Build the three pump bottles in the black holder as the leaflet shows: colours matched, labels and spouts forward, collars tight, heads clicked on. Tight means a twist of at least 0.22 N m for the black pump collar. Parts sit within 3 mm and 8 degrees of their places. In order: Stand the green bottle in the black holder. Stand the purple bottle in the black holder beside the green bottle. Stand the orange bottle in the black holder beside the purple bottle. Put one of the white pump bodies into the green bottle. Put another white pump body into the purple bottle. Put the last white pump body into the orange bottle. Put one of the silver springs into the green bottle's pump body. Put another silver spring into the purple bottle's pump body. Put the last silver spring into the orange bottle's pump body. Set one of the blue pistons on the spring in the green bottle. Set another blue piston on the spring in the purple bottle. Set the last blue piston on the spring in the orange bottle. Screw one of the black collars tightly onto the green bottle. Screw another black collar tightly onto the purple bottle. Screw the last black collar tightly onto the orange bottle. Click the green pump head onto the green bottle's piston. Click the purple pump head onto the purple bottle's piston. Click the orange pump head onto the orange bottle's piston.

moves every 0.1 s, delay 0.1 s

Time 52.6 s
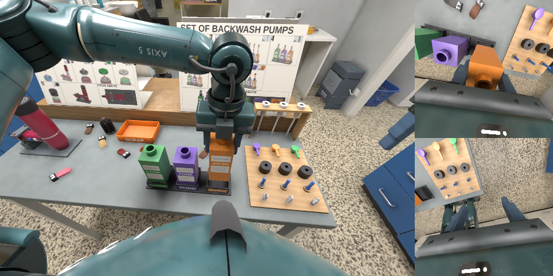C546 R594556297500600500599500485077e634529240 L509579313500600500600500491055e435514313 E505546

L500507500
L500504499
hold
hold
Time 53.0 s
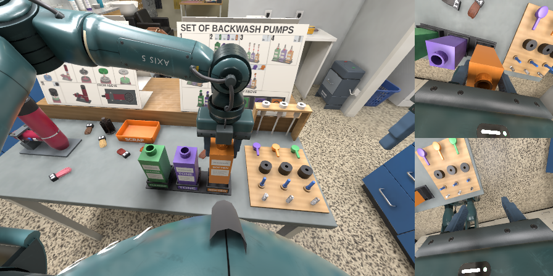C546 R594556297500600500599500485077e634529241 L509582313500600500600500491055e435515314 E505546

hold
L499506502
L499513503500501500500
L499517502
